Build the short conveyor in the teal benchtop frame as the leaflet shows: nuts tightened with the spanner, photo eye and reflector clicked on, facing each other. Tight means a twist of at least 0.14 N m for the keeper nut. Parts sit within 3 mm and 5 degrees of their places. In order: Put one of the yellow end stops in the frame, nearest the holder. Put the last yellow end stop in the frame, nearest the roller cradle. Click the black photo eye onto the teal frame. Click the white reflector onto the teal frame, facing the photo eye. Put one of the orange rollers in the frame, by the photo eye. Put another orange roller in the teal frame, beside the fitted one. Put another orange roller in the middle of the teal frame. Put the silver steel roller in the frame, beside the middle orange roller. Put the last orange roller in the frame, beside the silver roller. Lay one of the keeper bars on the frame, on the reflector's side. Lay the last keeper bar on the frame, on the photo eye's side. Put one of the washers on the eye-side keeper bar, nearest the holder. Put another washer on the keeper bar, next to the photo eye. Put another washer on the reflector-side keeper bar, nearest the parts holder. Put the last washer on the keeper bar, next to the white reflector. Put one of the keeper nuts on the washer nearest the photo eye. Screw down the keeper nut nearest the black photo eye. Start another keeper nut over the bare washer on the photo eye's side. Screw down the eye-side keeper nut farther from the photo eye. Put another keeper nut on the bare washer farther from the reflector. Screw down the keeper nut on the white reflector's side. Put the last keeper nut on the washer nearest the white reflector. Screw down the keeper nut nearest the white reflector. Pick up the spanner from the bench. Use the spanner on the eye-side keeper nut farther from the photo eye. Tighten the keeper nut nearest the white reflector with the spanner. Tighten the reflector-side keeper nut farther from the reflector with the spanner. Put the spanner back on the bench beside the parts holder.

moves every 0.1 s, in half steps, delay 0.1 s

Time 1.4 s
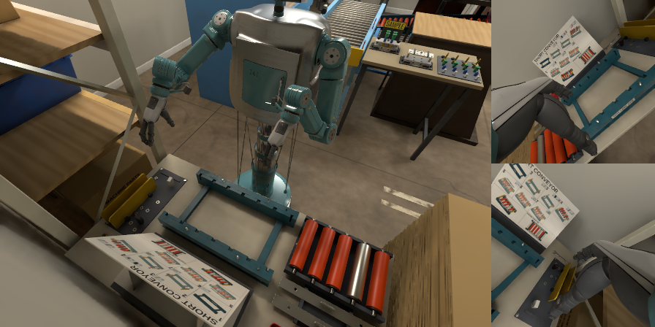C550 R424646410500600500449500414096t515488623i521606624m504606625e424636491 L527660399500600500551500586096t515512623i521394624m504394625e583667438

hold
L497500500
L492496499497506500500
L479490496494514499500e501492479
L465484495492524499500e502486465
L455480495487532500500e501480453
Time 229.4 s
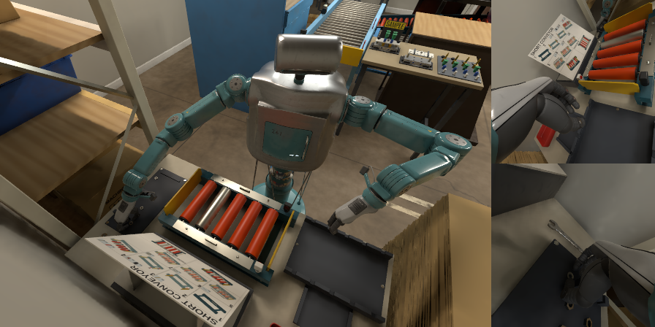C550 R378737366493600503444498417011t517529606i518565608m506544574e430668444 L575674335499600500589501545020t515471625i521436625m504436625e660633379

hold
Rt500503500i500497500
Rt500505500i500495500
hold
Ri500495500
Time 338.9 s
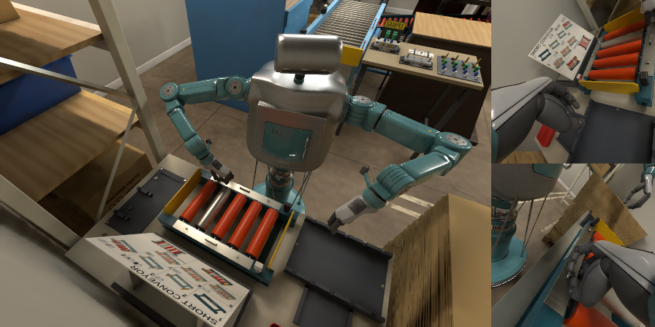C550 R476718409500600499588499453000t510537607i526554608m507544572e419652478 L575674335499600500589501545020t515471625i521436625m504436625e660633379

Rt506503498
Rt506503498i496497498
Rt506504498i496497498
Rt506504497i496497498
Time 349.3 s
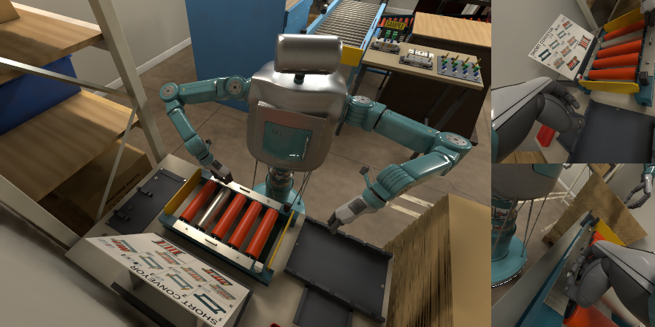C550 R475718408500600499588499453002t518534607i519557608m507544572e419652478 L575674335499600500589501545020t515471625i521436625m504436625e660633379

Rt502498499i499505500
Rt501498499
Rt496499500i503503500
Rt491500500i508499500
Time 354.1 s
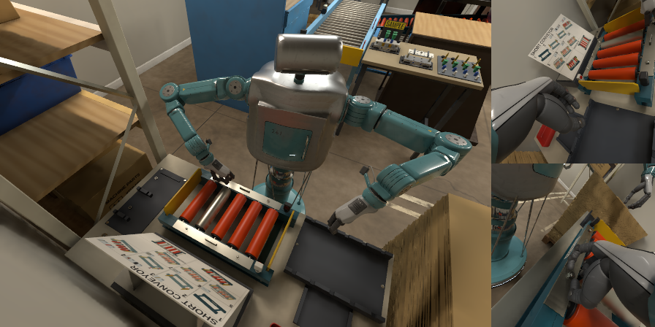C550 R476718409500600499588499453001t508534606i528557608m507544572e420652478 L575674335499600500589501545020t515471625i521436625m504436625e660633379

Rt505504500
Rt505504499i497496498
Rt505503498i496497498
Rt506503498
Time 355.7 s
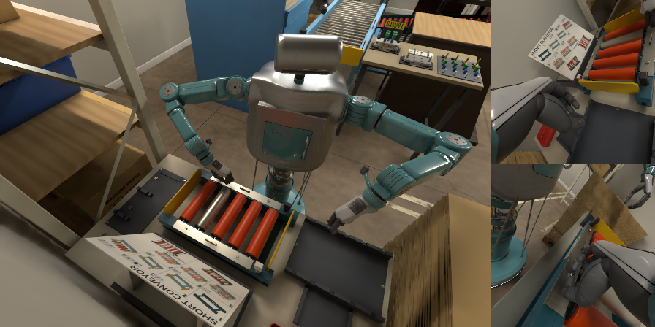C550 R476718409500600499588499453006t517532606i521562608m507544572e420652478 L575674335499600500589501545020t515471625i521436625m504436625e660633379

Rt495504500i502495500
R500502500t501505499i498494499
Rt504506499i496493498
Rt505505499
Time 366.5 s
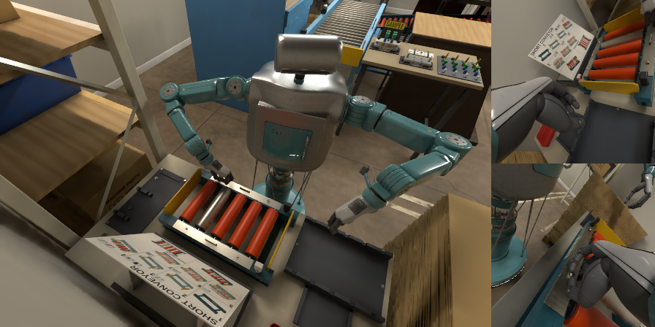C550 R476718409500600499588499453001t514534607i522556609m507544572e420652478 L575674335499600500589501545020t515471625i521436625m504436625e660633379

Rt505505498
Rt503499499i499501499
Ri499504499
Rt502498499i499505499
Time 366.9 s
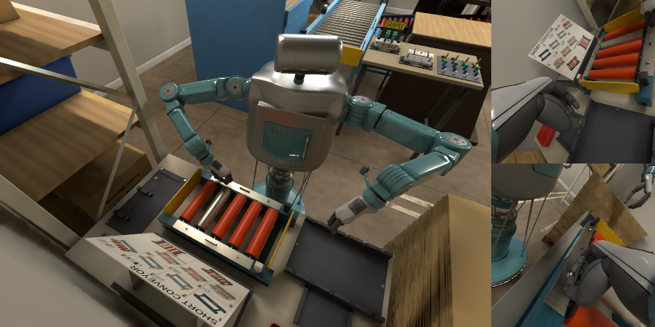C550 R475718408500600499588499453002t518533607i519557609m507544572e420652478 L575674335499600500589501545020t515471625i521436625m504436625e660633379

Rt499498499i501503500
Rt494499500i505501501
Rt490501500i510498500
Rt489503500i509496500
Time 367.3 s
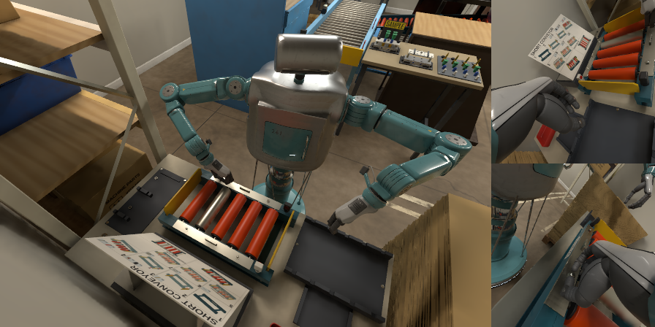C550 R476718409500600499588499453007t518531606i520562608m507544572e420652478 L575674335499600500589501545020t515471625i521436625m504436625e660633379

Rt494503500i505495499
Rt499505500i499494499
Rt504506499i497493498
Rt504507499i496494499
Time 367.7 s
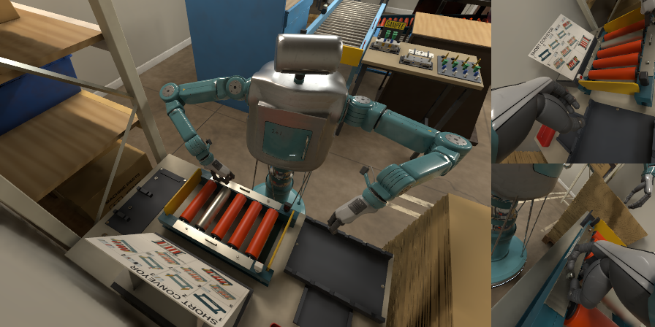C550 R476718409500600499588499453001t508535606i528557608m507544572e420652478 L575674335499600500589501545020t515471625i521436625m504436625e660633379

Rt505504499i497496499
hold
Rt506503498i496497497
Rt507503498
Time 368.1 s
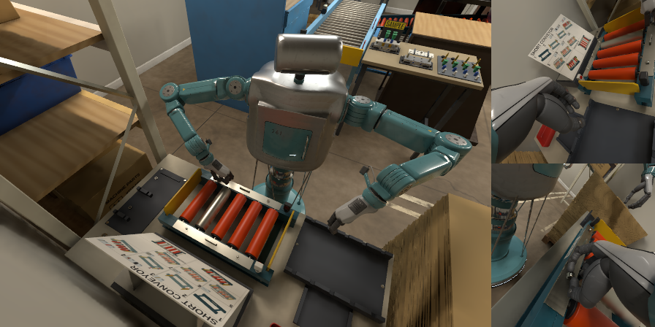C550 R476718409500600499588499453000t510536607i526555609m507544572e419652478 L575674335499600500589501545020t515471625i521436625m504436625e660633379

Ri495497497
Rt507504497
Rt506504497i496496497
Rt505505498i498496498
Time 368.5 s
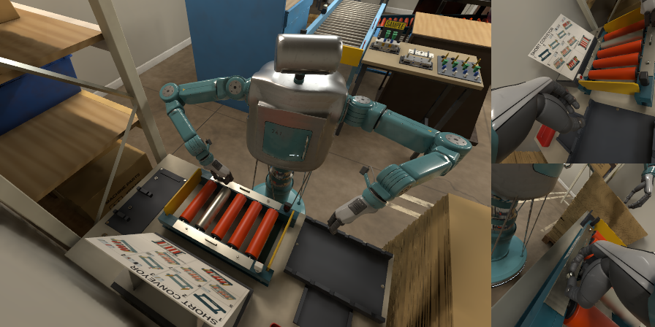C550 R475718409500600499588499453001t515534607i521557609m507544572e420652478 L575674335499600500589501545020t515471625i521436625m504436625e660633379

Rt504505498
R502500499t503499500i500502500
Rt503498499i499505499
Rt501498499
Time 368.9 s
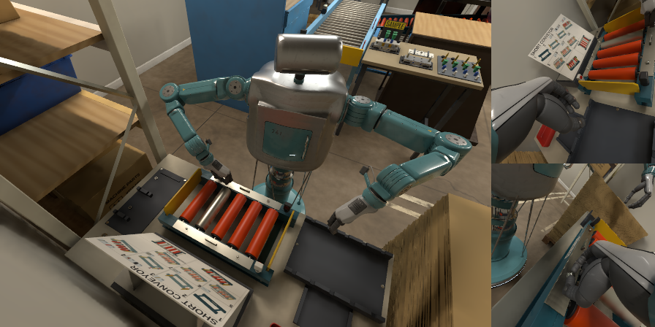C550 R476718409500600500588499453002t518534606i519557609m507544572e420652478 L575674335499600500589501545020t515471625i521436625m504436625e660633379

Rt496499500i503503500
Rt491500500i508499500
Rt489502500i511497500
Rt492503500i507496500
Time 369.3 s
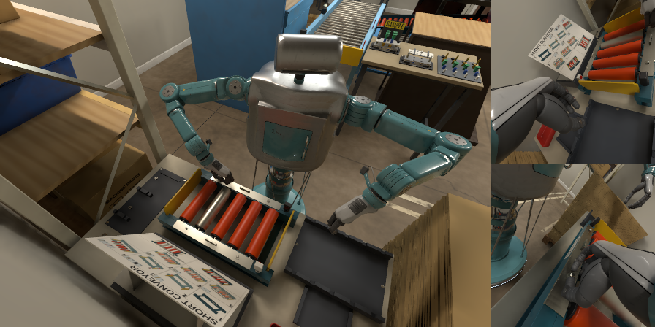C550 R476718409501600499588499453006t516532606i522562608m507544572e420653478 L575674335499600500589501545020t515471625i521436625m504436625e660633379

Rt497504500i502495500
Rt502506499i497493499
Rt504507498i495493498
Rt505505499
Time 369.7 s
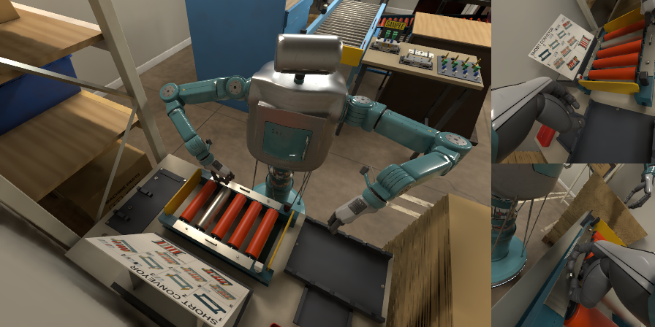C550 R476718409500600499588499453000t509535606i527556608m507544572e420653478 L575674335499600500589501545020t515471625i521436625m504436625e660633379

hold
Rt505503498i497497498
Rt506503498
Rt506503498i496497498
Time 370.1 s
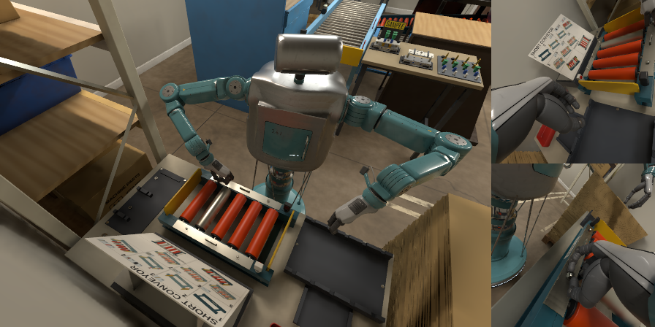C550 R476718408500600499588499453000t511536607i525555609m507544572e420653478 L575674335499600500589501545020t515471625i521436625m504436625e660633379

Rt507504498i496497498
Rt506504498i496497498
Rt506505497
Rt505505497
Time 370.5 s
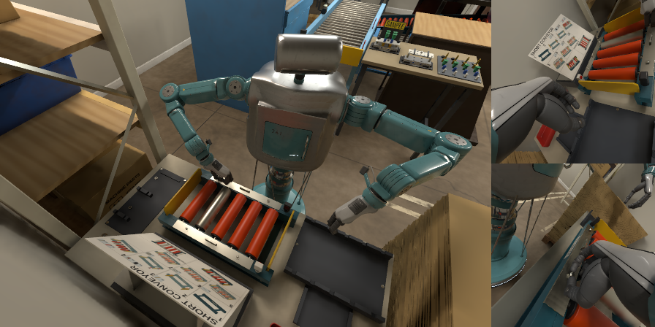C550 R476718408500600499588499453001t516534607i520557609m507544572e420653478 L575674335499600500589501545020t515471625i521436625m504436625e660633379

Rt503499499i499501499
Rt503498499i499504500
Ri499505500
Rt499498500i502504500
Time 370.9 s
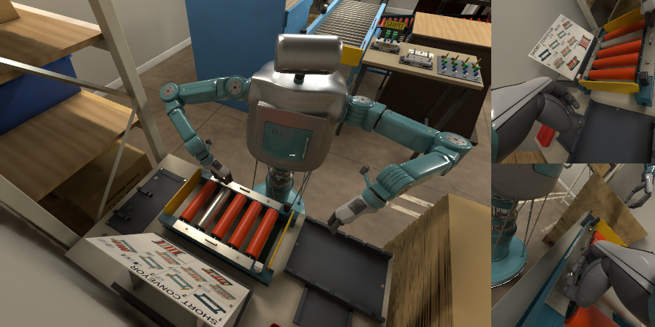C550 R475718409500600500588499453003t519533606i518558608m507544572e420653478 L575674335499600500589501545020t515471625i521436625m504436625e660633379

Rt493500500i506502500
R500500500t489502500i510498500
Rt489503500i508497500
Rt495503500i504495500
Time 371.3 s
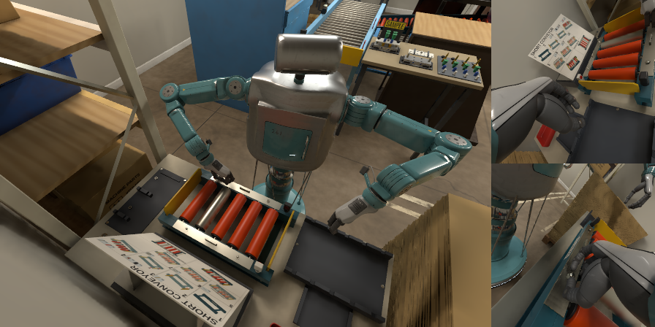C550 R476718409500600499588499453006t513532606i524561608m507544572e420653478 L575674335499600500589501545020t515471625i521436625m504436625e660633379

Rt501505499i499494499
Rt504507499i496493498
Rt505506499i496494498
Rt505504499
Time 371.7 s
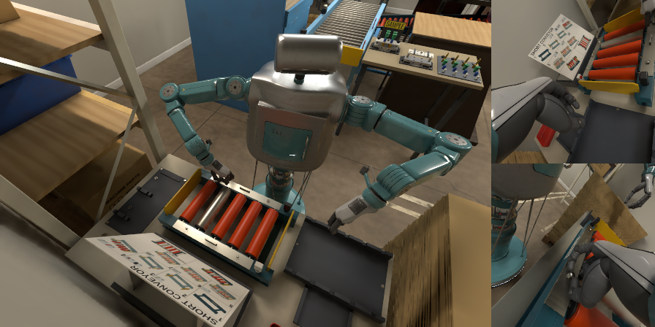C550 R476718409500600499588499453000t509536606i527555608m507544572e420652478 L575674335499600500589501545020t515471625i521436625m504436625e660633379

Ri497496498
Rt505503498i496497498
Rt507503498i496497498
Rt507503498i496497498
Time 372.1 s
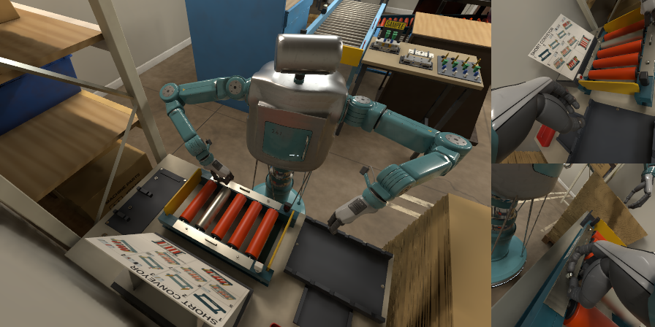C550 R476718408500600499588499453000t511536607i525555608m507544572e420652478 L575674335499600500589501545020t515471625i521436625m504436625e660633379

Rt507504498i496497498
Rt507504498
Rt507504498
Rt505500499i499500499
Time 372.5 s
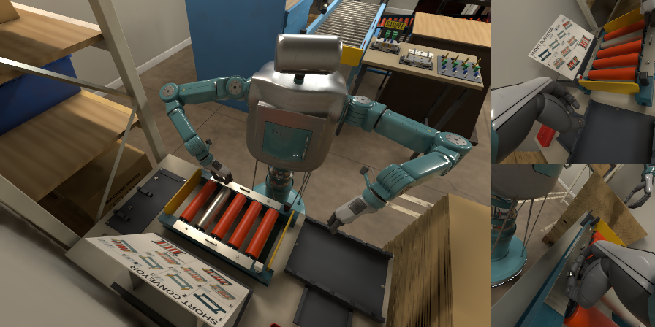C550 R475718408500600499588499453002t515534607i519557609m507544572e420652478 L575674335499600500589501545020t515471625i521436625m504436625e660633379

Rt504499499i499503500
Rt503498499i499504500
Rt500498499i500503499
Rt495499499i505501499
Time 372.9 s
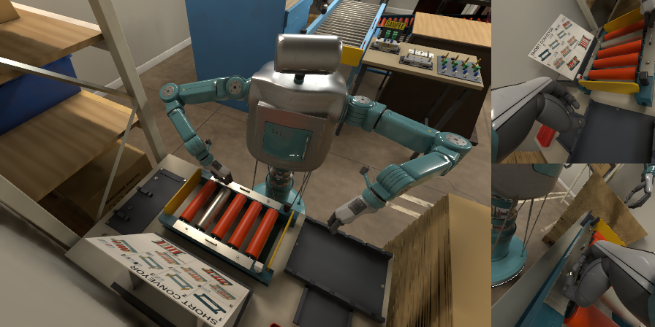C550 R475718409500600500588499453005t520532606i518560609m507544572e420652478 L575674335499600500589501545020t515471625i521436625m504436625e660633379

Rt490501500i509499500
Rt489502500i510497500
Rt493503500i506496500
Rt498504499i500494499
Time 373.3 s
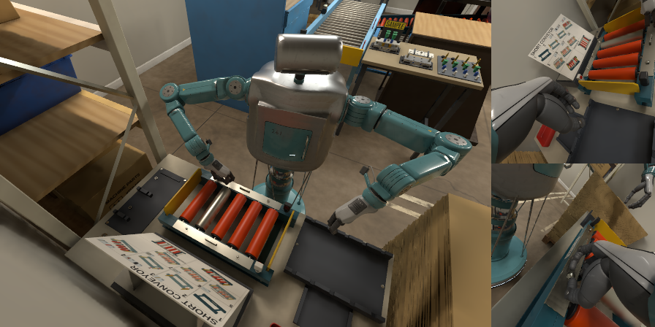C550 R476718409500600499588499453005t511532606i526560608m507544572e420652478 L575674335499600500589501545020t515471625i521436625m504436625e660633379

Rt503506499i497493498
Rt505507499i496493498
Rt505505500i497496499
hold
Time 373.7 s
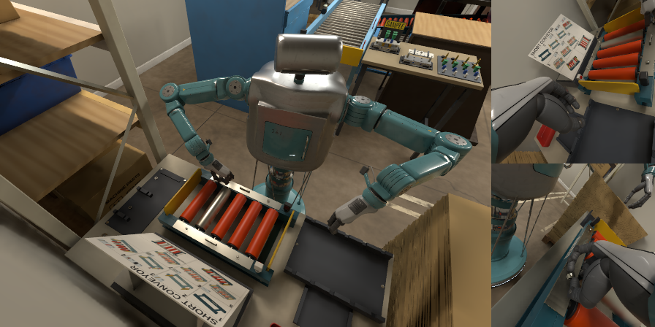C550 R476718409500600499588499453000t510536606i527554607m507544572e420652478 L575674335499600500589501545020t515471625i521436625m504436625e660633379

Rt505504498i496497498
Rt506503498i496497498
Rt507503498i496497498
Rt507504498i496497498
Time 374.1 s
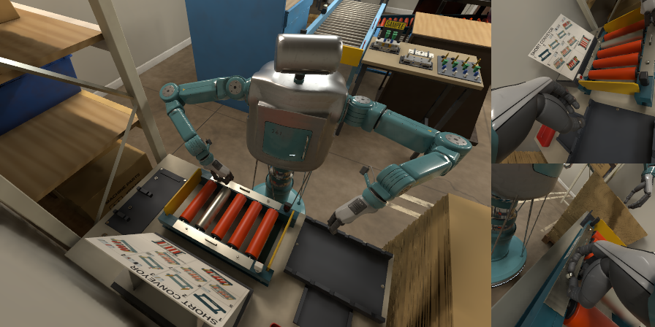C550 R476718409500600499588499453000t512535607i524556609m507544572e420652478 L575674335499600500589501545020t515471625i521436625m504436625e660633379

Rt506504498i496496498
Rt506505498
hold
Rt503499499i500502499
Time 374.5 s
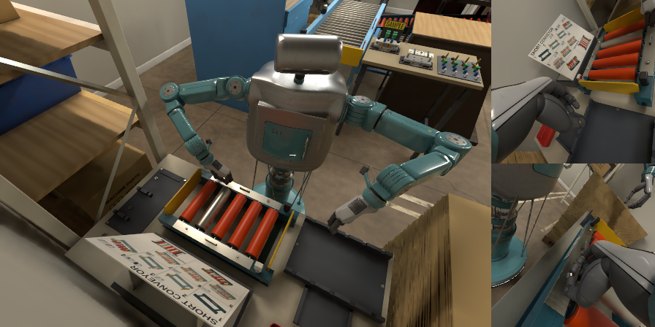C550 R476718409500600499588499453002t517534607i519557609m507544572e420652478 L575674335499600500589501545020t515471625i521436625m504436625e660633379

Rt503498499i500505500
Rt501498499
Rt497499500i503503500
Rt491500500i507500500
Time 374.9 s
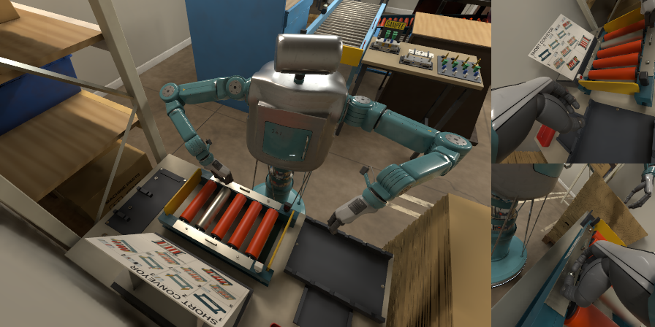C550 R476718409500600499588499453006t520532606i518561609m507544572e420652478 L575674335499600500589501545020t515471625i521436625m504436625e660633379

Rt489502500i510497499
Rt490503500i507496500
Rt496504499i503495499
Rt501506499i498494499
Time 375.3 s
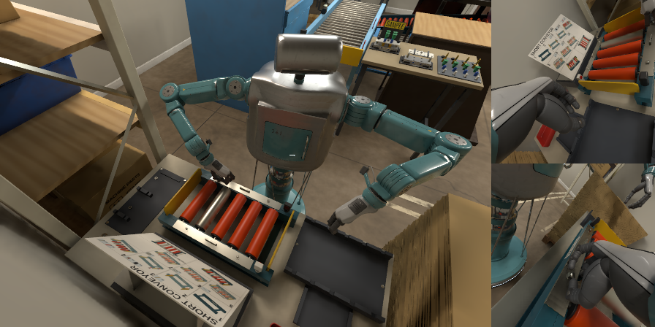C550 R476718409500600499588499453004t509533606i528559608m507544572e420652478 L575674335499600500589501545020t515471625i521436625m504436625e660633379

Rt505507499i496493498
Rt505505500
Ri497496498
Rt505503498i496497498
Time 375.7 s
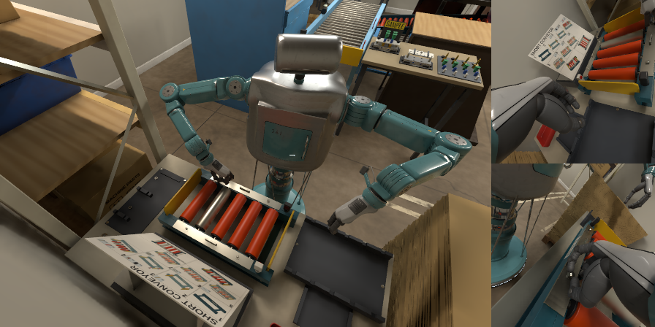C550 R476718409500600499588499453000t510537606i527555608m507544572e420652478 L575674335499600500589501545020t515471625i521436625m504436625e660633379

Rt506503498
Rt507503498i496497498
Rt507504497i496497497
Rt507504497i496496497
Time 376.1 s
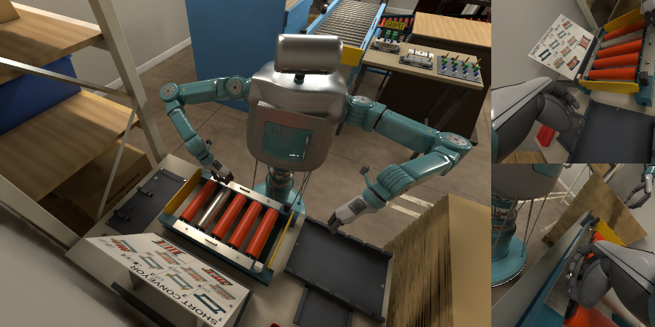C550 R476718408500600499588499453000t513535607i524556609m507544572e420652478 L575674335499600500589501545020t515471625i521436625m504436625e660633379

Rt506505497
Ri498495498
Rt503499500i499500500
Rt503498499i499503500
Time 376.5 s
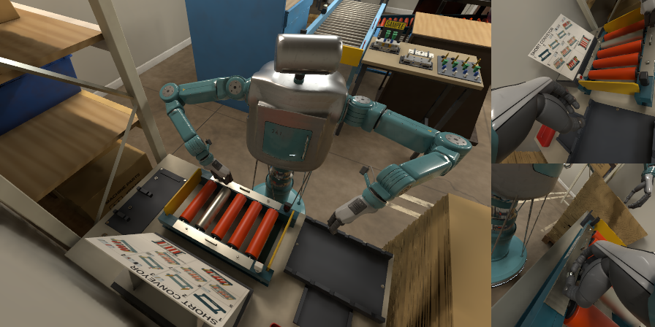C550 R475718408500600499588499453002t518534606i519557608m507544572e420652478 L575674335499600500589501545020t515471625i521436625m504436625e660633379

Rt502498499i499505500
Rt499498499i501504499
Rt494500500i506502500
Rt489501501i509498500
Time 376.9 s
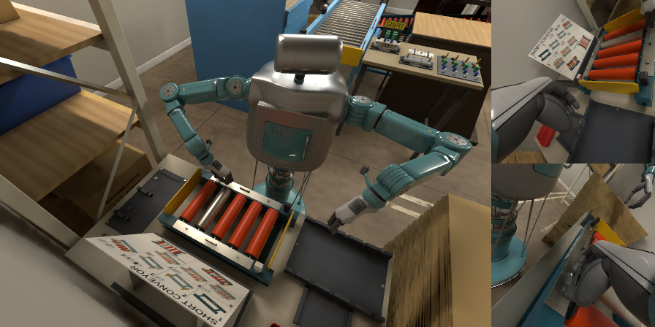C550 R476718409500600499588499453006t520532606i518561608m507544572e420652478 L575674335499600500589501545020t515471625i521436625m504436625e660633379

Rt489502500i509496500
Rt493503500i504495500
Rt499505499i500494499
Rt504507499i497493498
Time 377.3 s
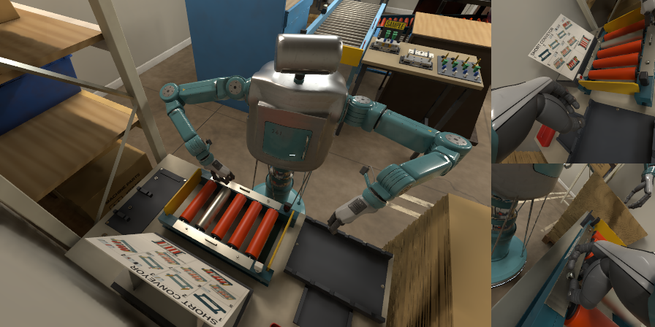C550 R476718409500600499588499453003t508533606i528558608m507544572e420652478 L575674335499600500589501545020t515471625i521436625m504436625e660633379

Rt505507499i496494498
Rt505504499
R500502500
Rt506503498i497496498
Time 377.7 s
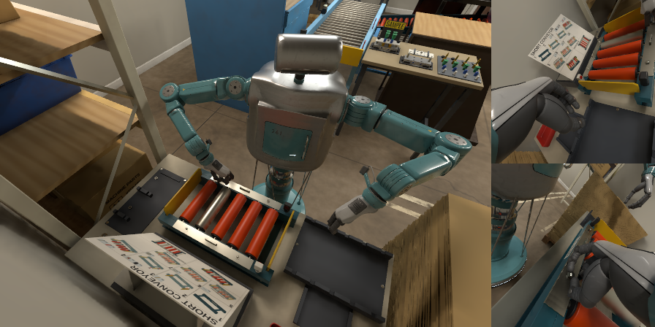C550 R476718409500600499588499453000t510536607i526555609m507544572e420652478 L575674335499600500589501545020t515471625i521436625m504436625e660633379

Rt506503498i496497498
Rt507503498i495497498
Rt507504497i495497497
Rt506504497i496496497
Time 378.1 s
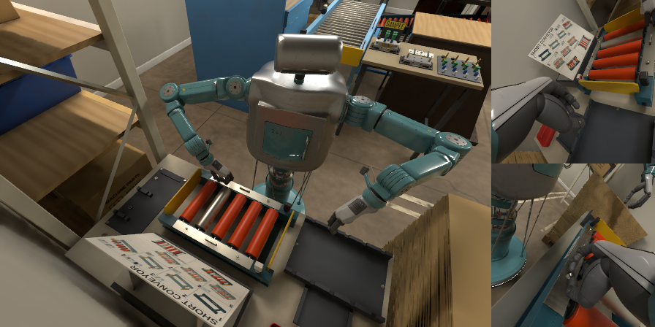C550 R476718408500600499588499453001t514534607i523556609m507544572e420652478 L575674335499600500589501545020t515471625i521436625m504436625e660633379

Rt505505498
hold
Rt503499500i500502500
Rt503498499i500505500
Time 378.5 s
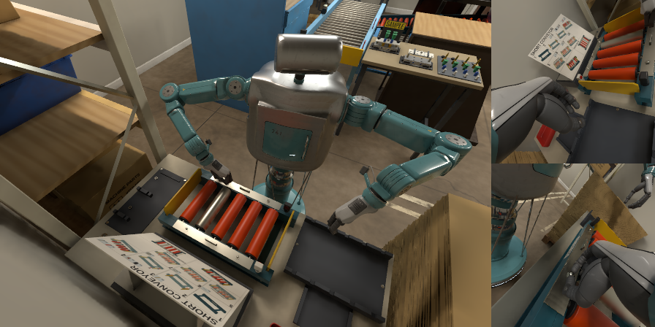C550 R475718408500600499588499453002t518534607i518557608m507544572e420652478 L575674335499600500589501545020t515471625i521436625m504436625e660633379

Rt501498499
Rt496499500i503503500
Rt491500500i508499500
Rt488502500i510496500
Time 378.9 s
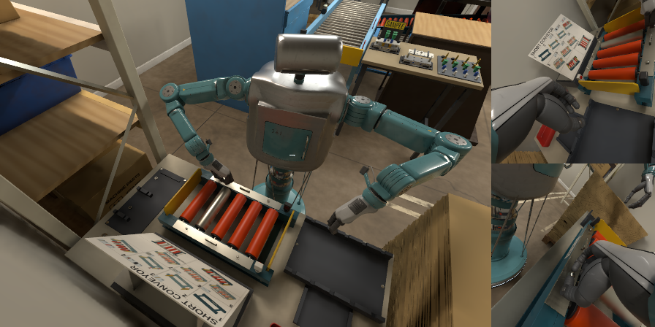C550 R476718409500600499588499453006t519532606i519562608m507544572e420653478 L575674335499600500589501545020t515471625i521436625m504436625e660633379

Rt491503500
Rt497504499i502495499
Rt502506499i497494498
Rt505507499i496493498
